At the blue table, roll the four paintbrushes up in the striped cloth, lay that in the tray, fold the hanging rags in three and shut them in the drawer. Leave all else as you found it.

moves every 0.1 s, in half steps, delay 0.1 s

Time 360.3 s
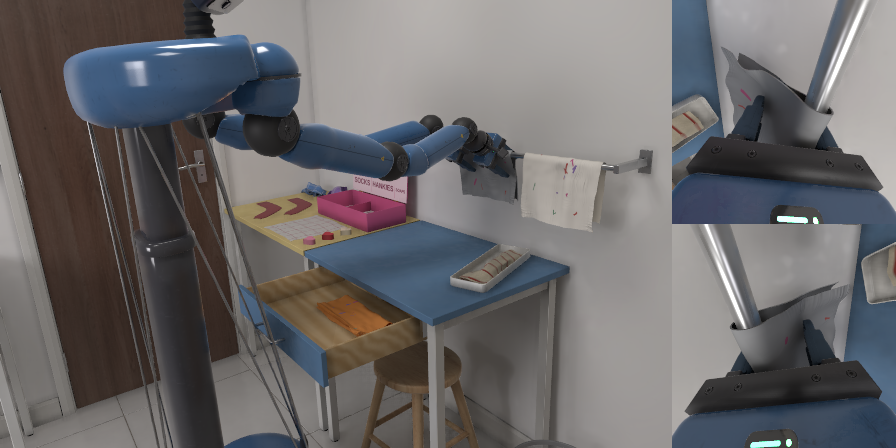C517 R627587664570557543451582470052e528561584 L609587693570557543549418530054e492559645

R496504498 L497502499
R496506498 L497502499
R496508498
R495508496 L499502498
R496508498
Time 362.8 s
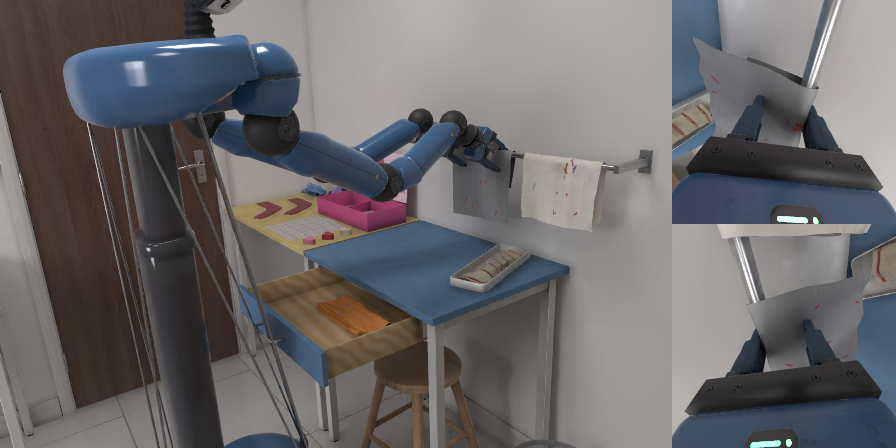C517 R618581658570557543451582471053e522574581 L600581688570557543549418530054e486573642

R490500495 L492496495
R489502493 L492496495
R490502495 L492496495
R491504496
L496500498
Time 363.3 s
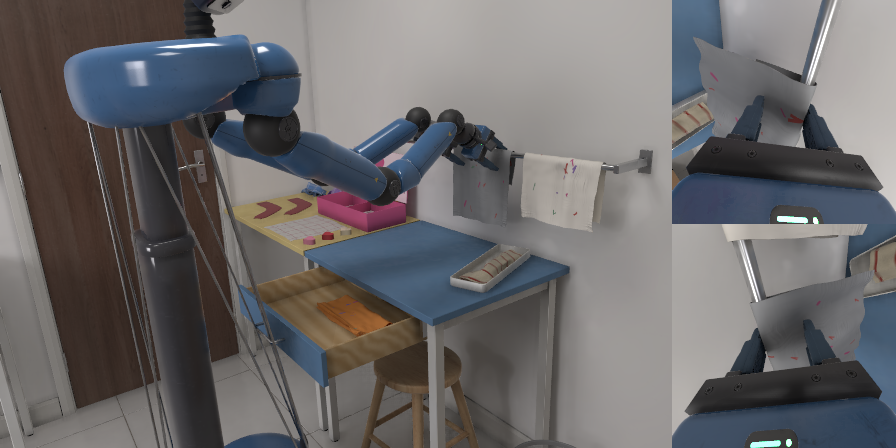C517 R617580657570556543452583471053e522576581 L599580687570557543549418530054e486574641

hold
hold
hold
R496506498498500501497 L497500499500500500497
hold
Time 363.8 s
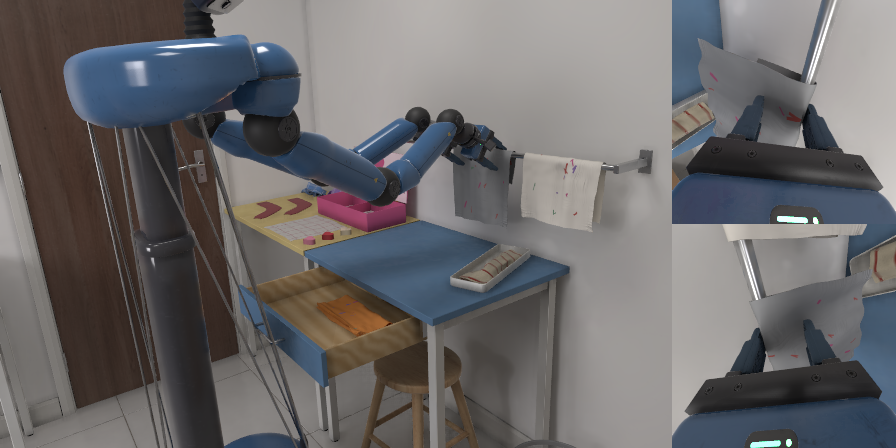C517 R617579657571556543452583471053e522576581 L598580687570557543549418530055e485575641

L497502499500500500496
hold
R493508497499500503497 L497504499499500503500
L497504499499500503497
R496510498498500504497
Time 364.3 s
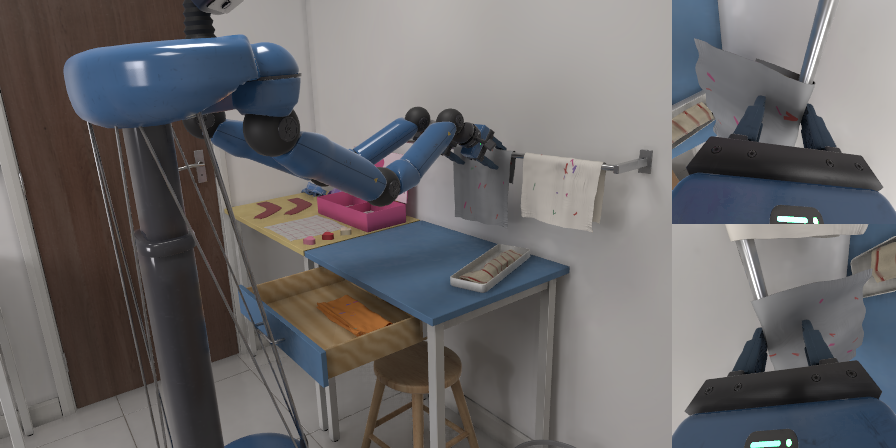C517 R617579657571556543452583471050e522576581 L599579687571557543548417529049e486574641

L497506499498500501497
R495512496497500502497
L496508498499500503497
hold
R493514497
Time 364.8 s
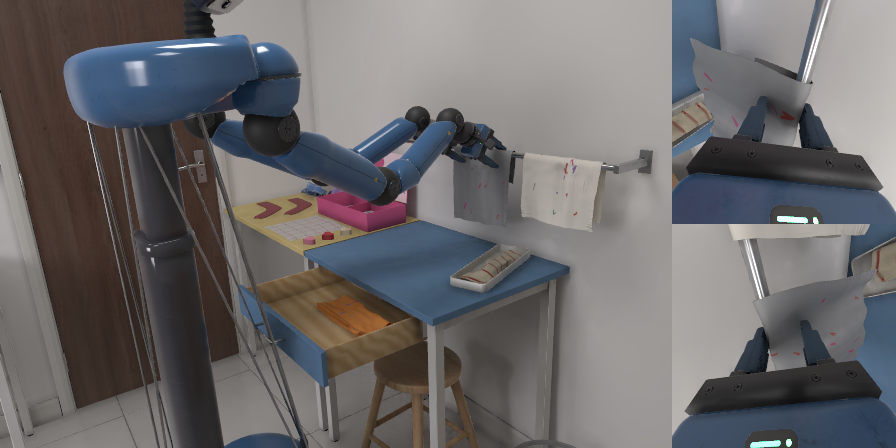C517 R617578657571556543453583471046e522576581 L599579687571556543548417529046e486574641

hold
hold
R493514497498500504500
hold
hold
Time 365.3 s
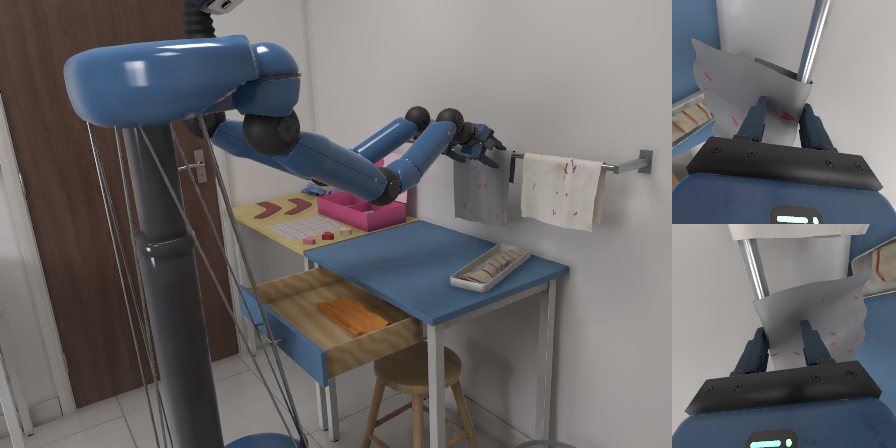C517 R617579657571556543452583471046e522576581 L599579687571556543548417529046e485574641

hold
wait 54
L496508498
L497506499
L499504498498500504497
L500502500
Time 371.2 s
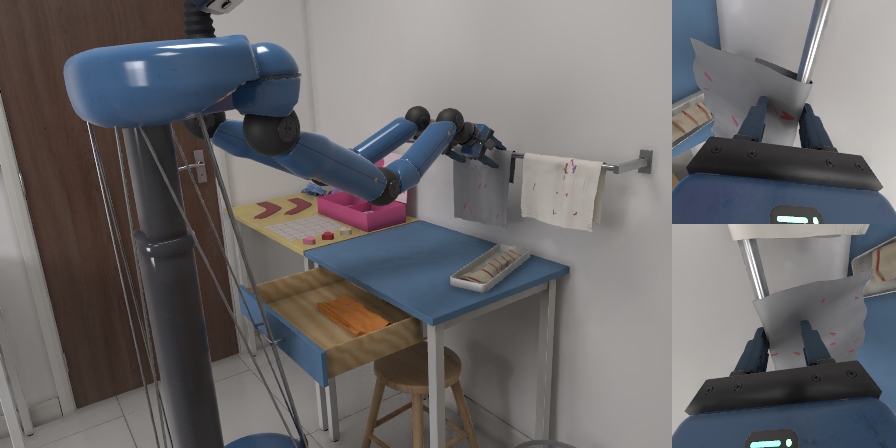C517 R617578657571556543452583471046e522576581 L599579687571556543548417529045e486574641

L501500502
L501500502
L501498502500500500497
L501496502
L503496501500500500497
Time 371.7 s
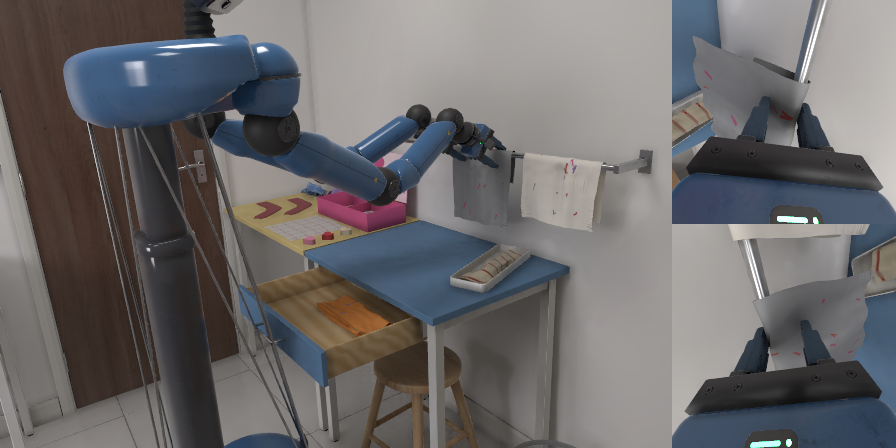C517 R617578657571556543453583471046e522576581 L599578688570557542549418530040e486573641

L503494501
L503494501500500500497
L504494502
L501494502500500500497
L501494502
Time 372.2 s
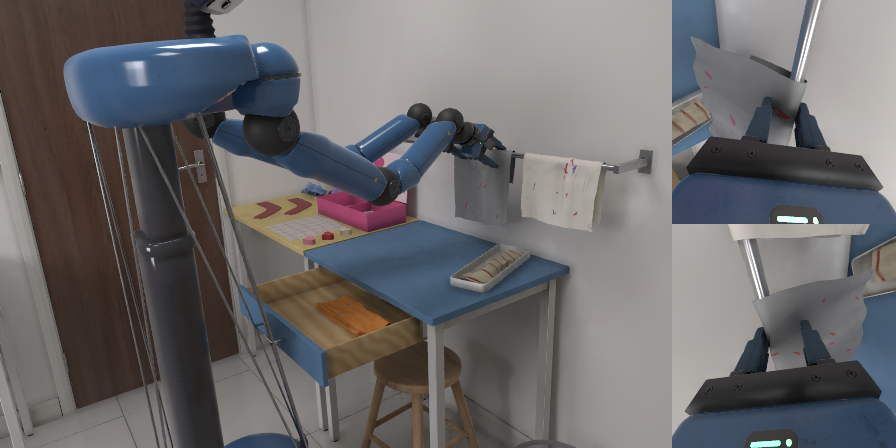C517 R617578657571556543452583471046e522576581 L600577688570557542549418530031e487571642

L501496502500500500497
L500498500
L499498498500500500497
hold
R500500500500500500500 L500500500500500500497
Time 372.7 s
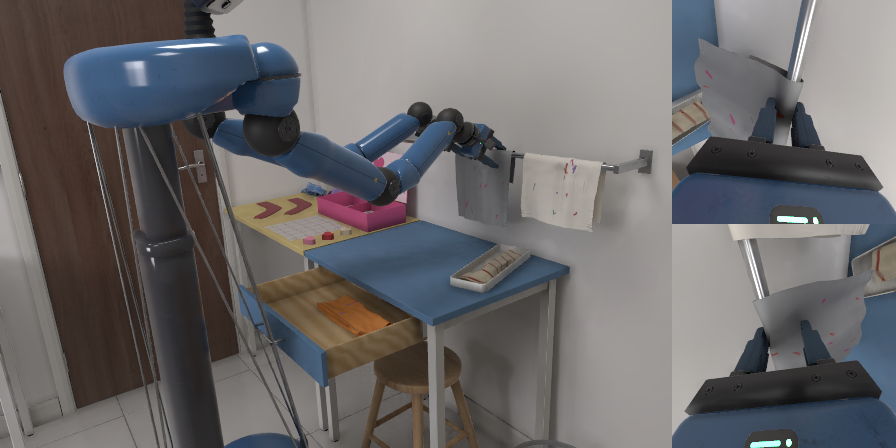C517 R617578657571556543453583471046e522576581 L600576688570557542549418530025e487571642

hold
R499500498500500500497 L500500500500500500497
hold
L497502499500500500497
R497504499498500501497
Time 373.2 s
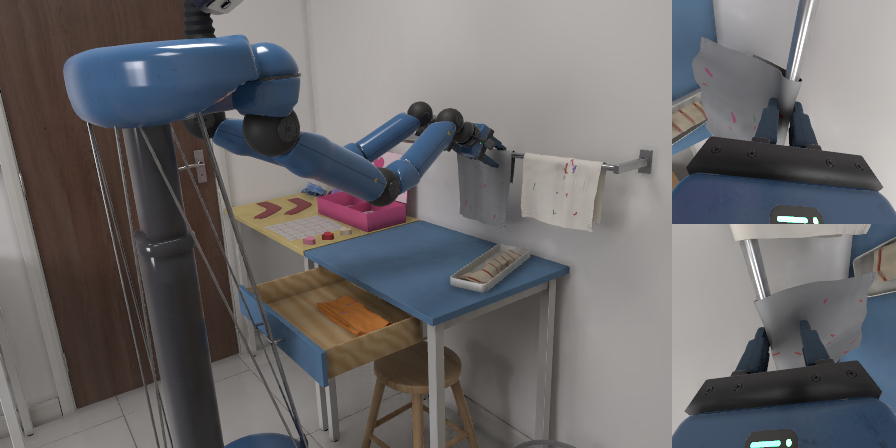C517 R617578657571555543453584471042e521576581 L600576688570557542549418530020e487570642

hold
R497506499499500503497
hold
R496508498498500501497
hold
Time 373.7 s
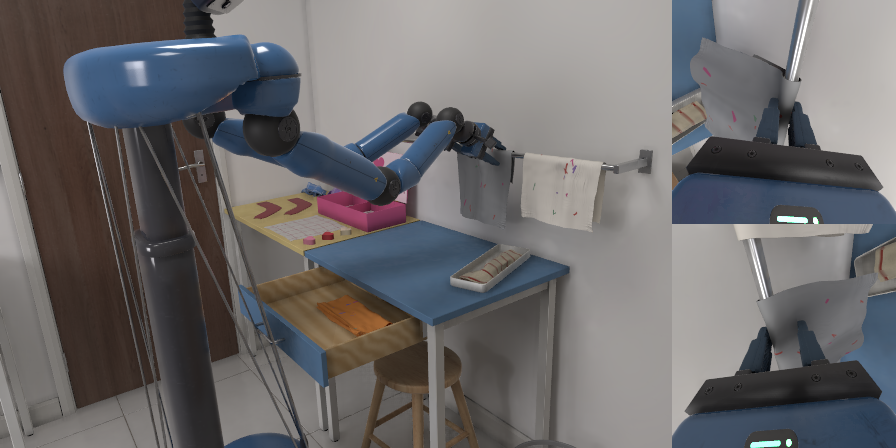C517 R617577657572555544453584472036e522576581 L600576688571557542548418530019e487571642

R496508498499500503497
hold
R496510498498500504497
hold
R496512498497500502497
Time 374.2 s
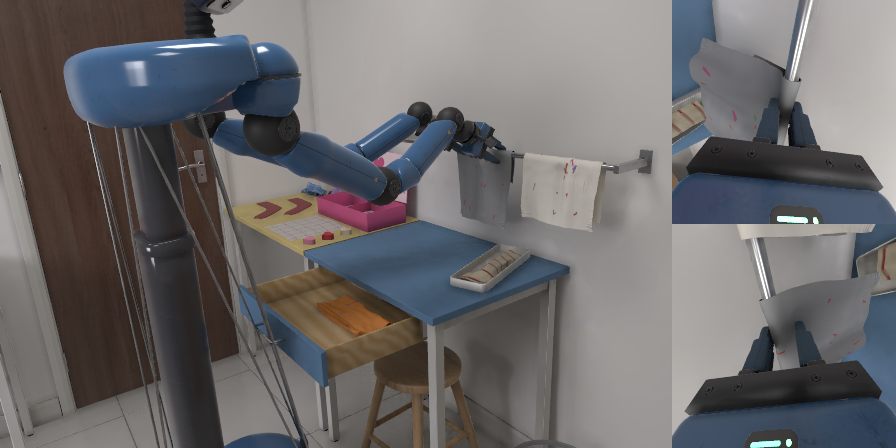C517 R617577658572554544453584472033e522576581 L600576688571557542548418530019e487571642

hold
R493514497
hold
R493514497498500504496 L497504499499500503496
hold
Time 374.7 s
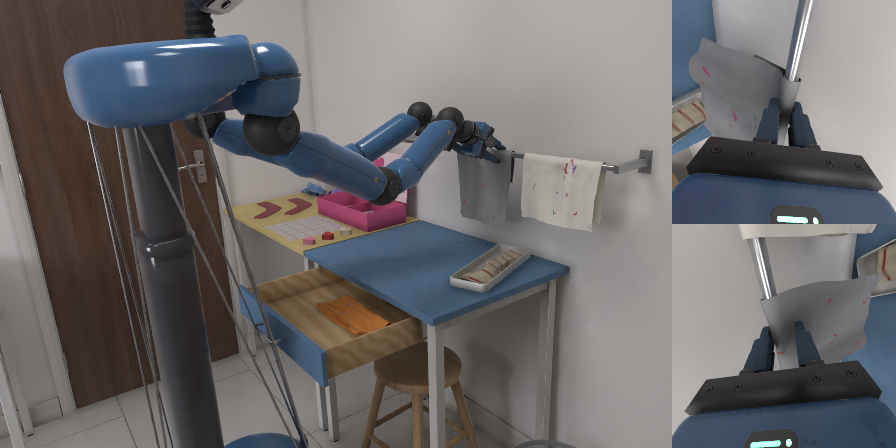C517 R617576658572554544454584472029e522576581 L600576688571557542548418530019e487571642

R495514496498500504496
R496514498
R496514498496500505496
R497512499
R497512499496500505496
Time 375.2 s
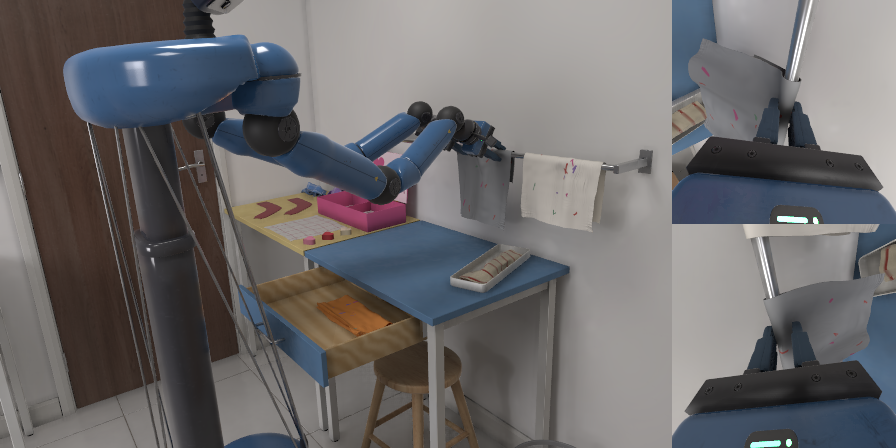C517 R618576658572554544454584472024e522575581 L600576688570557542549418530018e487570642

R500510500
R500510500498500504496
R503508501
R503508501498500504496
hold
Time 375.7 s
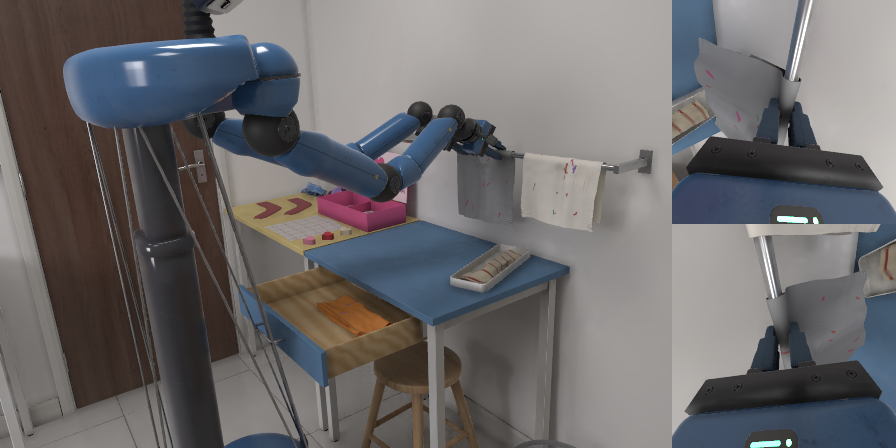C517 R618575658572555544453584472018e523574581 L600576688570557542549418530018e487570642

R501508502498500501496
hold
hold
hold
R500508500
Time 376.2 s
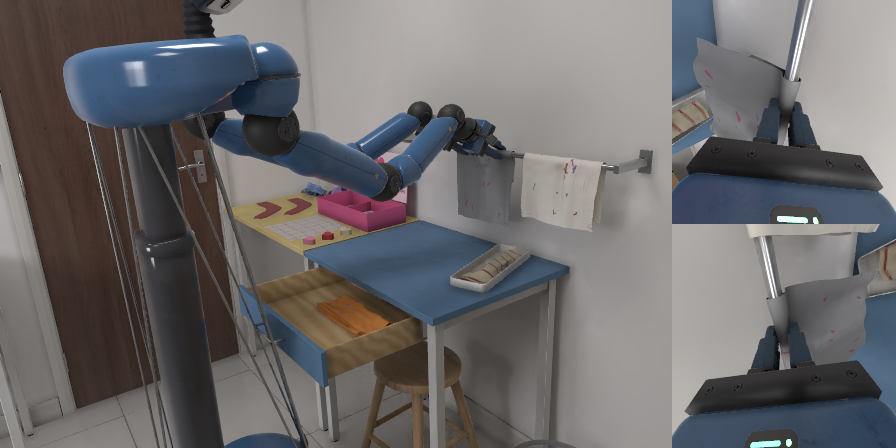C517 R618575658572555543453584472018e523573582 L600576688570557542549418530018e487570642

R500506500
R499506498
R497504499
R496504498
R494502499
R493502497
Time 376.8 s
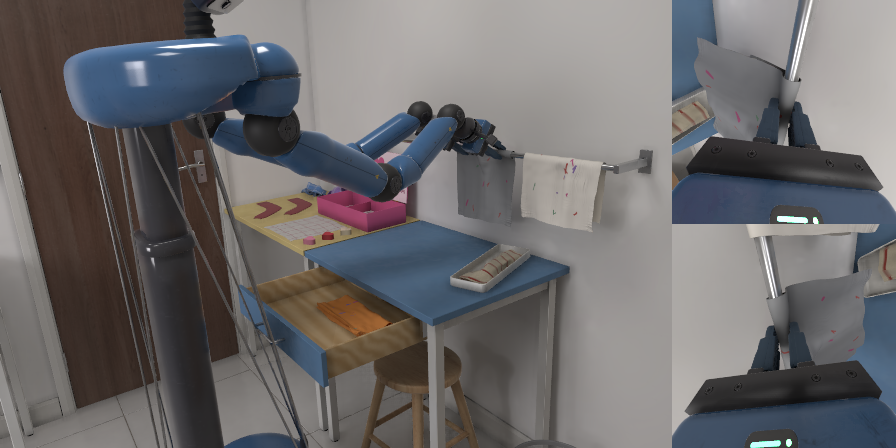C517 R618575658572555543453584472018e522574581 L600576688570557542549418530018e487570642

hold
R492500495
R491500496
R491500496
hold
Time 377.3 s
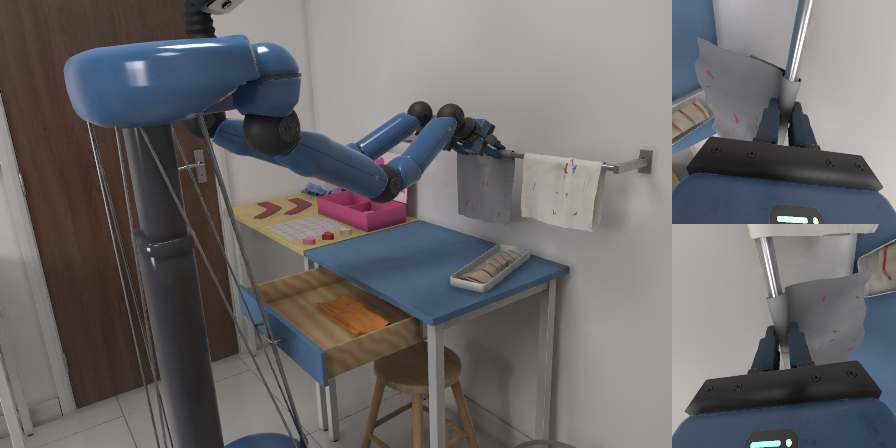C517 R617575658572555543453584472018e522574581 L600576688570557542549418530018e487571642

R492500495
R492500495
R493502497499500503496
R497504499499500503496
R497502499
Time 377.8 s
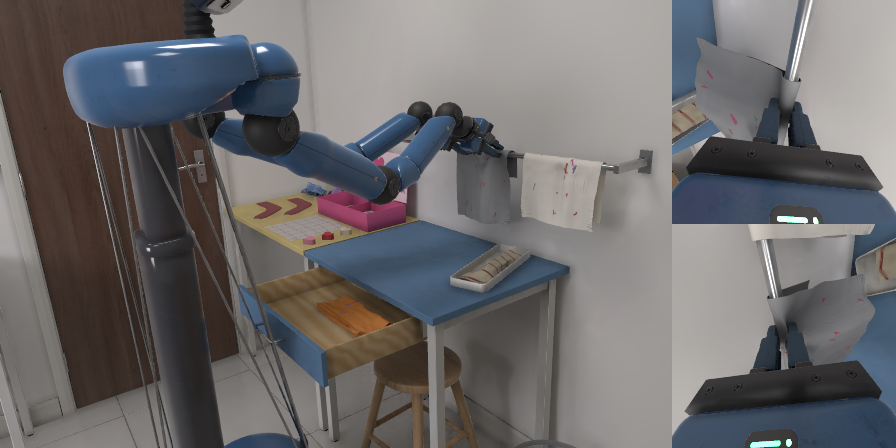C517 R616574657571555543453583472015e522575581 L600576688570557542549418530018e487570642

hold
R496502498498500501497
hold
R500502500500500500497
R500500500
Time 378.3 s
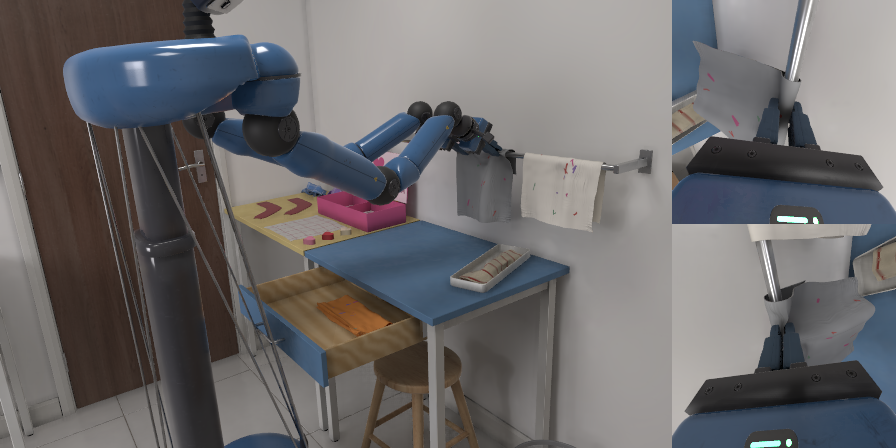C517 R615573656571555543453583471004e521576581 L600576688570557542549418530018e487570642

hold
R500498500
hold
hold
hold
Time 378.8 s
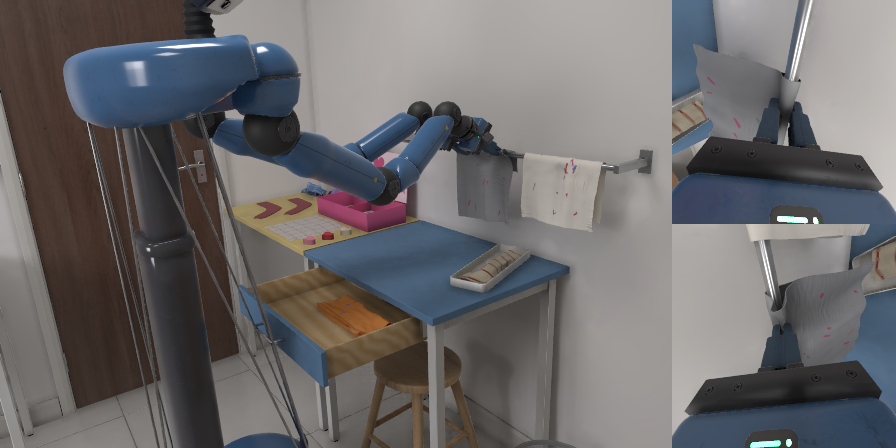C517 R615574656571556543452583471002e521576581 L600576688570557542549418530018e487570642

hold
hold
hold
hold
hold
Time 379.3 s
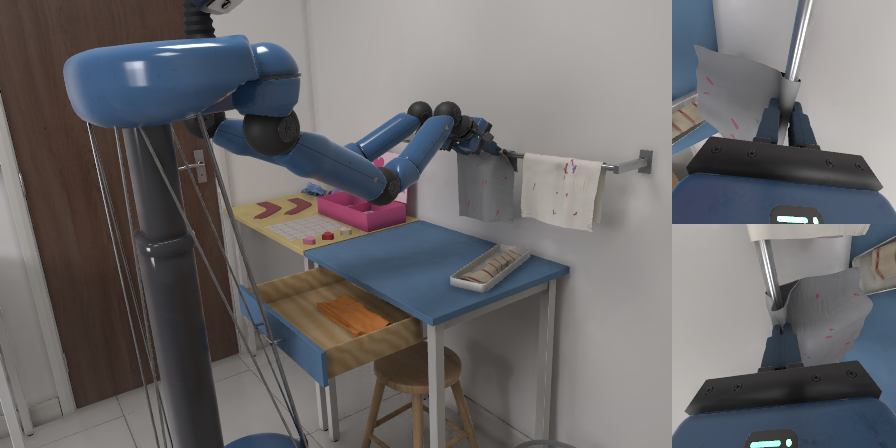C517 R615574656571556543452583471002e521576581 L600576688570557542549418530018e487570642

hold
hold
hold
hold
hold
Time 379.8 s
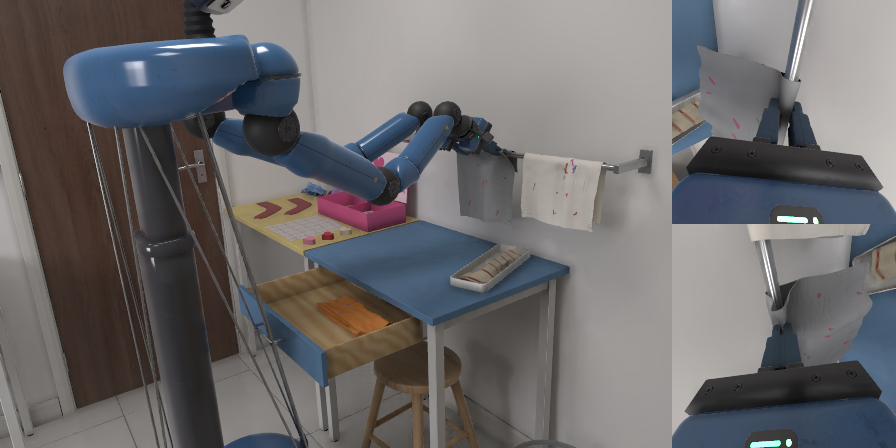C517 R615574656571556543452583471002e521576581 L600576688570557542549418530018e487570642

hold
hold
hold
hold
hold
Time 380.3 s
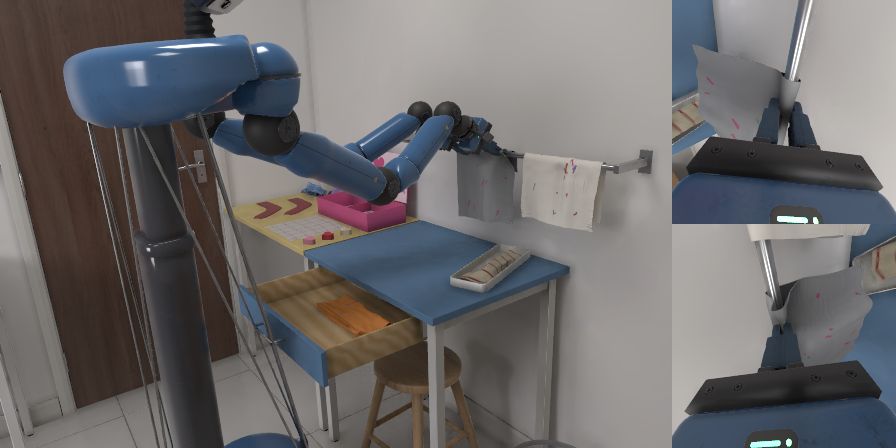C517 R615574656571556543452583471002e521576581 L600576688570557542549418530018e487570642

hold
hold
hold
hold
hold
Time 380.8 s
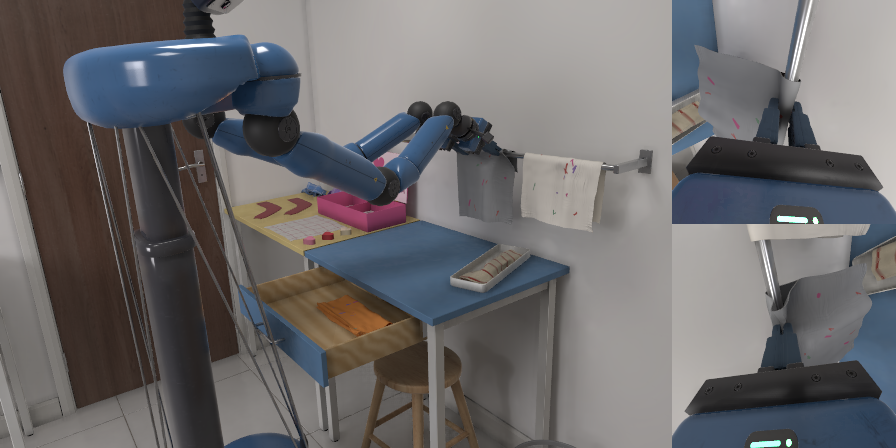C517 R615574656571556543452583471002e521576581 L600576688570557542549418530018e487570642

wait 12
R502500499500500500497 L496502498500500500505
hold
L493500497
R500500500500500500505 L492500495
L491498494
L489496493499500503500
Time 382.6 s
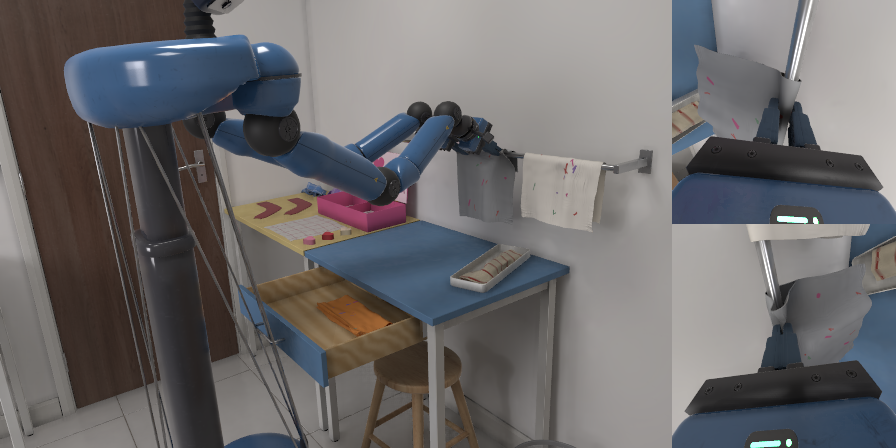C517 R615574656571556543452583471002e521576581 L600576688571556543548417529018e487571642

hold
R500498500 L491498494
L491498494
L491498494
L491498494
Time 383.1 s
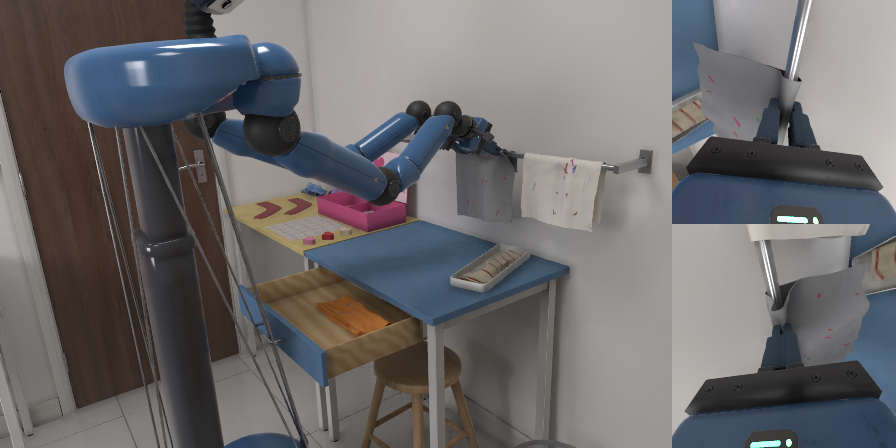C517 R615574656571556543452583471002e521576581 L599575688570557543549418530018e487572642

L490496495
L489496493
hold
L495500496500500500505
L500502500500500500505
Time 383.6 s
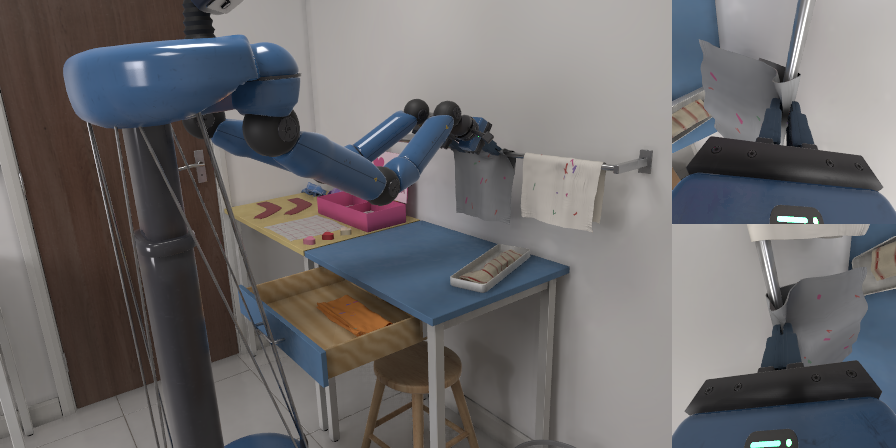C517 R615573656571556543452583471002e521576581 L597574687570557542549418530014e486573641

L500500500
R500500500 L497500499
L497500499498500501505
L497498499
L499496498500500500505
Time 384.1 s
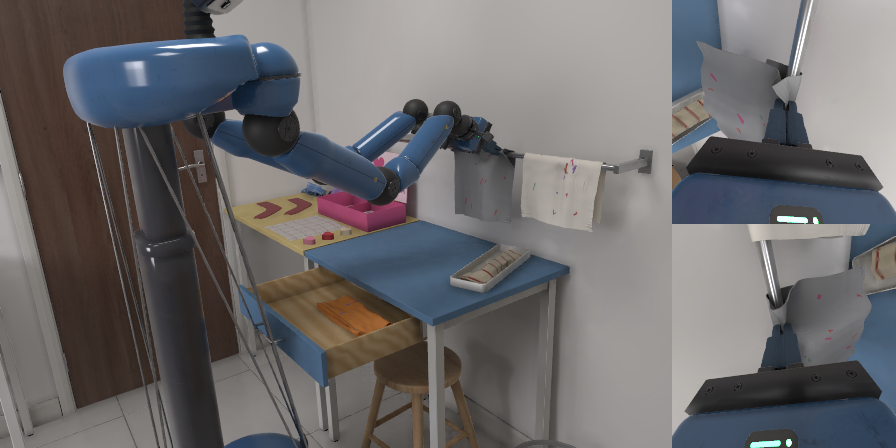C517 R615573656571556543452583471002e521576581 L597574686570558542549418530005e486573641

R500500500 L499496498
L501492502502500499505
L501494502
hold
hold
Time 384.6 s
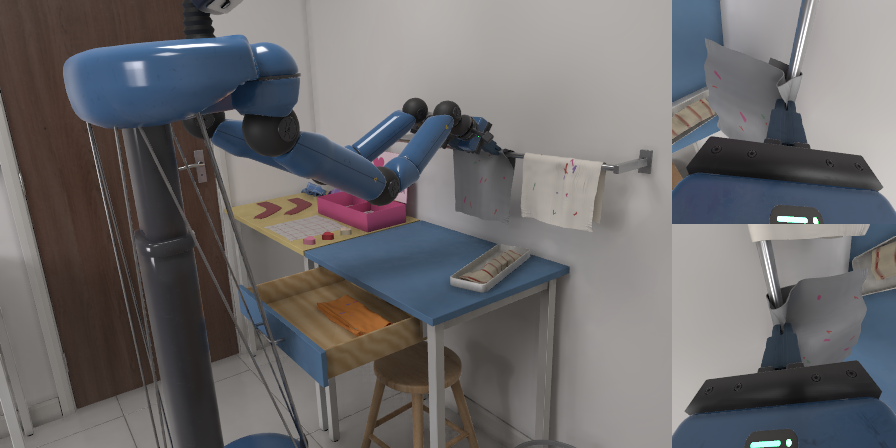C517 R615573656571556543452583471002e521576581 L596573686570558542550419530003e486573641

hold
hold
hold
R500496500 L503496501
R500486500e500486500 L503484501e500488500
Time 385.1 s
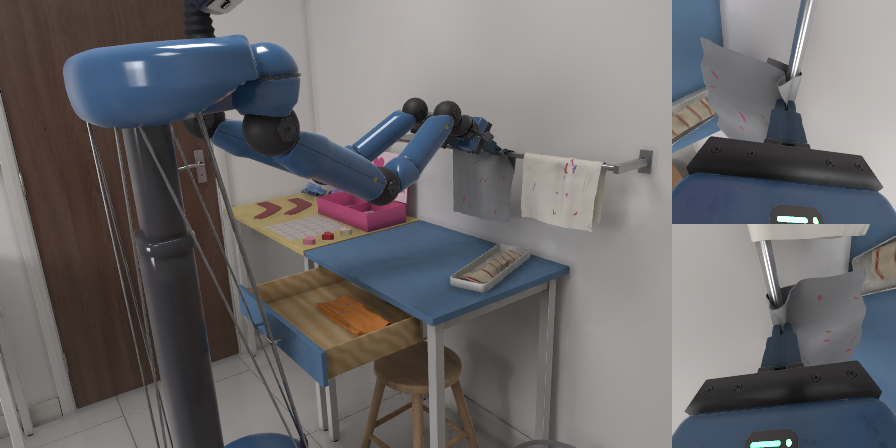C517 R615573656571556543452583471002e521576581 L596573686570558542550419530003e486574641

R501472502e500470500 L501470502e498472501
R500458500e500460500 L500458500e500462500
R497450499e501458502 L499450498e500458500
R497454499e500460500 L499454498e500460500
R499460498e500462500 L497460499e498464501
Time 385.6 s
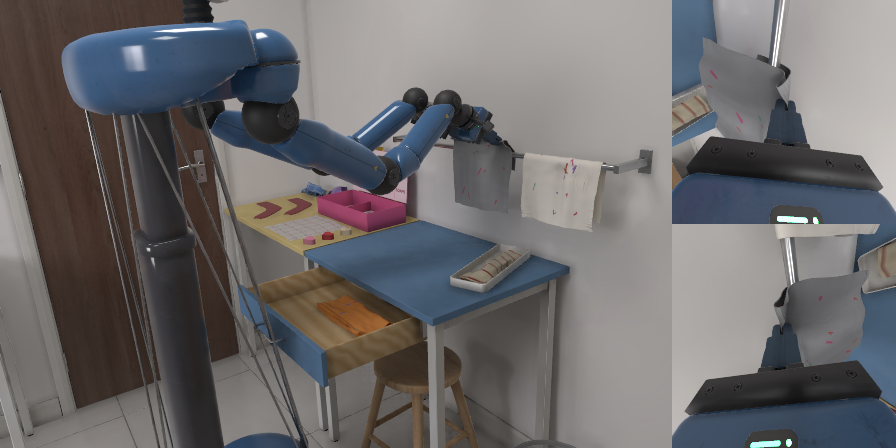C517 R615565656571556543452583471002e522568581 L597564686570558542549418530003e487565641

R500464500e499464498 L500464500e497466499
R500464500e500464500 L500464500e497464499
R500462500e500462500 L500462500e497464499
R499460498e500462500 L500462500e498464501
R499462498e500464500 L499462498e498464501
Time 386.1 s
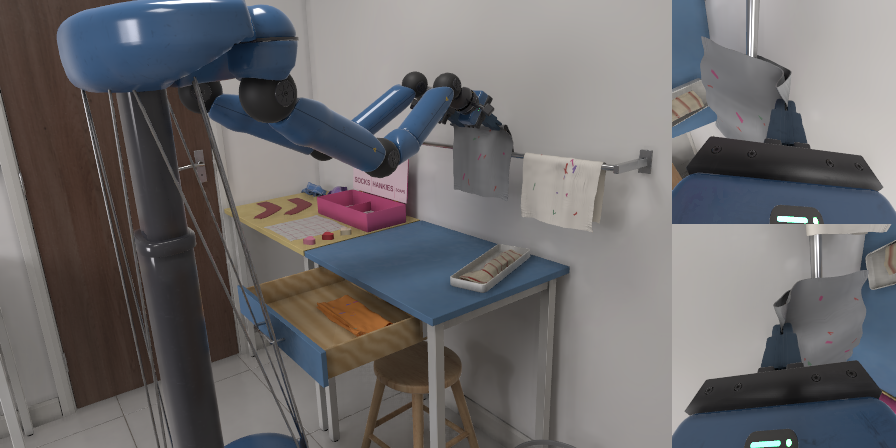C517 R615554656571556543452583471002e522557581 L597554686570558542549418530003e487555641

R500464500e499464498 L497464499e497466499
R500472500e496468498 L500472500e494470499
Re496480498 L500486500e494482499
hold
R500500500
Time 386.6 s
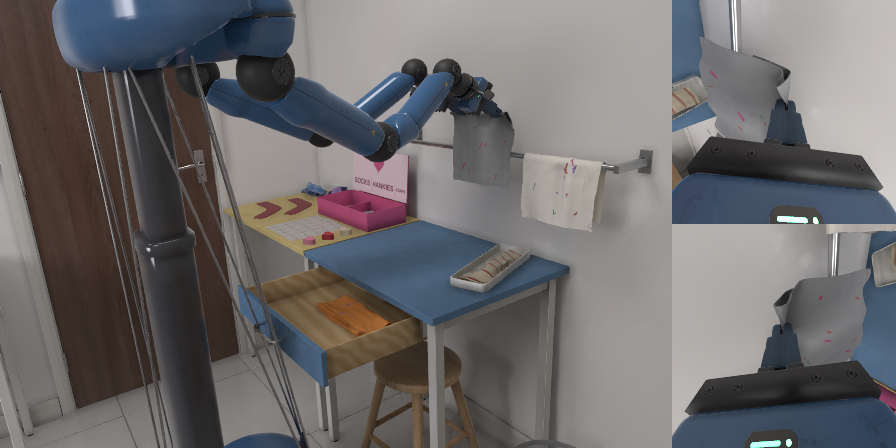C517 R615546656571556543452583471002e521548581 L596546686570558542550418530003e486546641

hold
hold
hold
B497504500
B489512500
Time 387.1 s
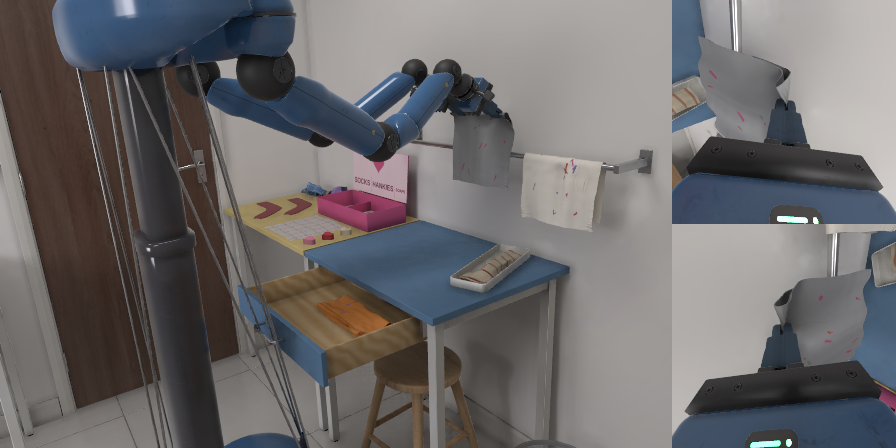C517 R615546656571556543452583471002e522548581 L597546686570558542550418530003e486546641

B481521501
L486494504501500497500 B474528501
L483490506 B471532501
B472531501
B478525501
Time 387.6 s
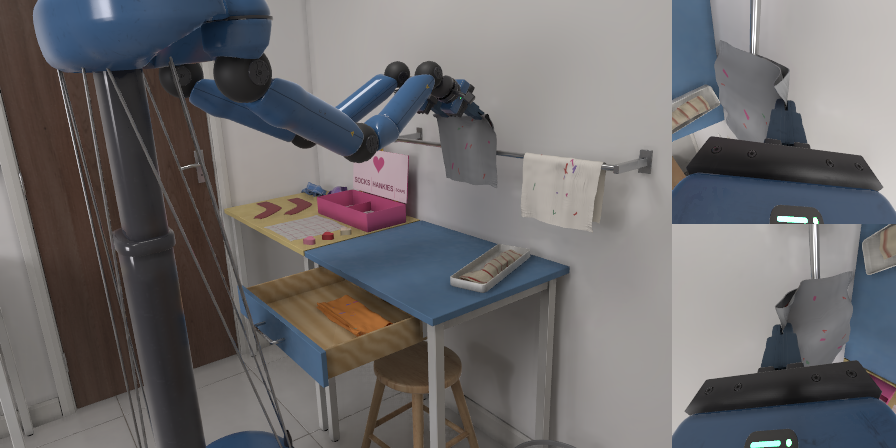C517 R597546662571556543452583471002e502548587 L578546692570557543549418530003e466546647

B486516501
hold
L519508493
hold
hold
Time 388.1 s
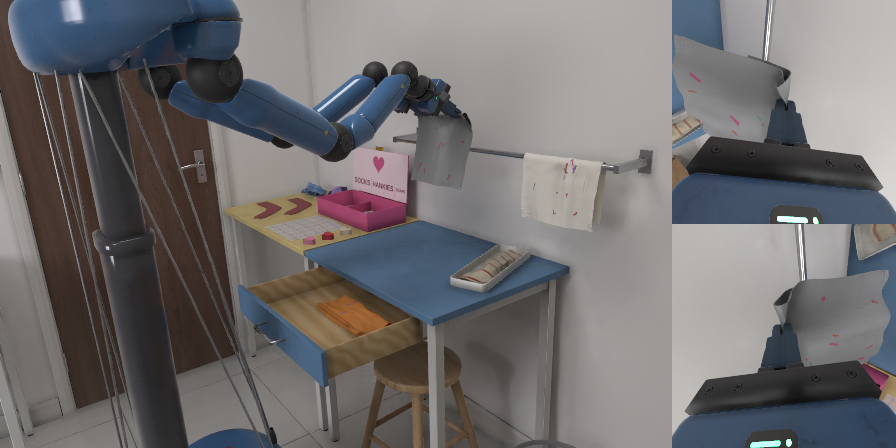C517 R590546665571556543452583471002e497548589 L571546695570557543549418530003e461546649

hold
hold
hold
hold
hold
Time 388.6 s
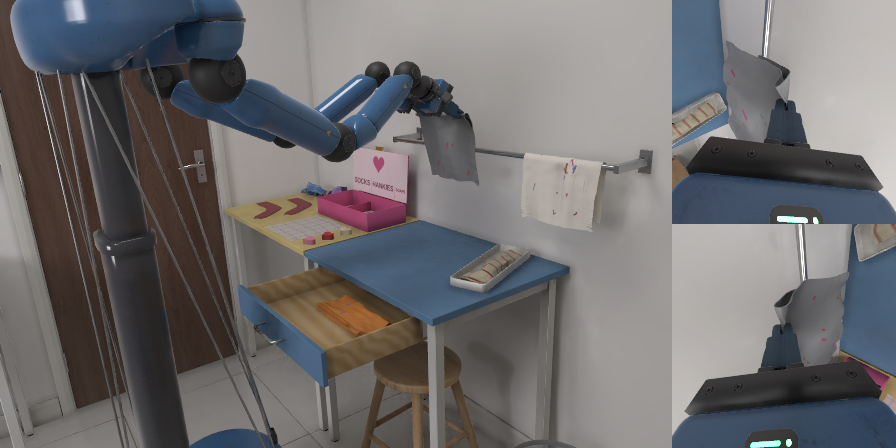C517 R588546665571556544453583471002e496548589 L570545695570557543549418530003e460546649

hold
hold
hold
R494496502
hold
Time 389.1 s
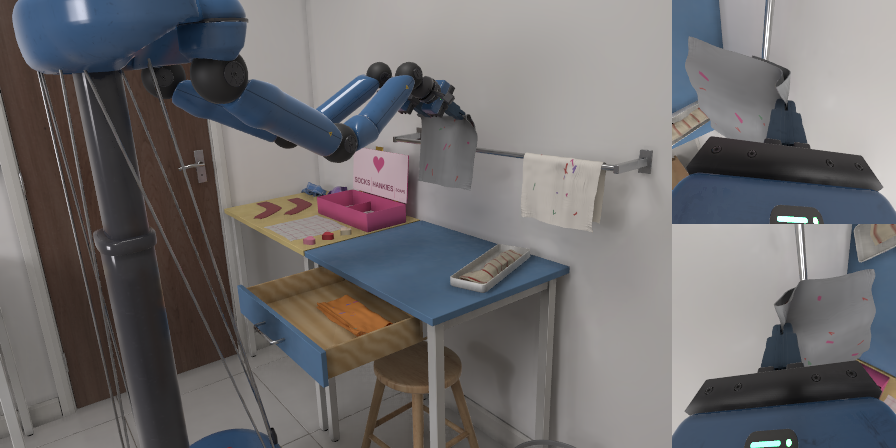C517 R590546665571556544452583471002e497548589 L571546694570557543549418530003e461546649

hold
hold
hold
hold
hold
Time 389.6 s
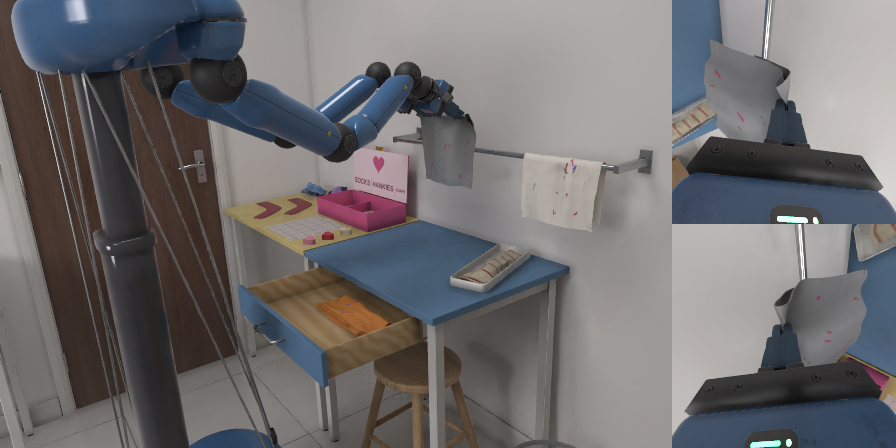C517 R590546665571556543452583471002e496548589 L571546695570557543549418530003e461546649

hold
hold
hold
hold
hold
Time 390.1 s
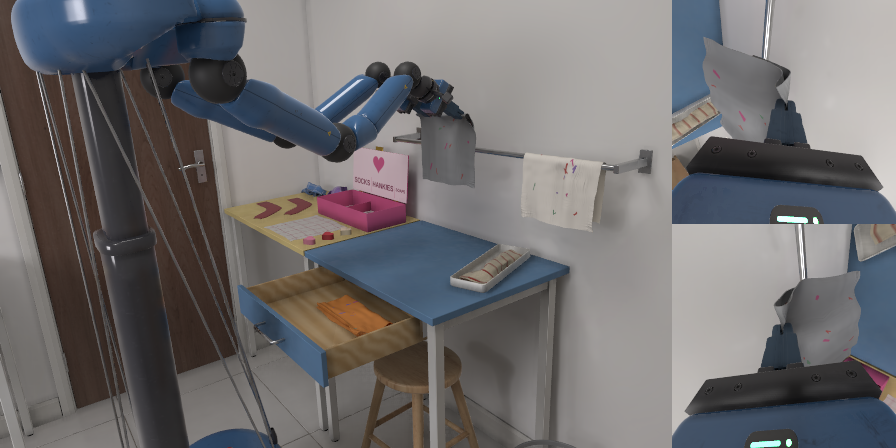C517 R589546665571556543452583471002e496548589 L571546695570557543549418530003e461546649

hold
hold
hold
hold
hold
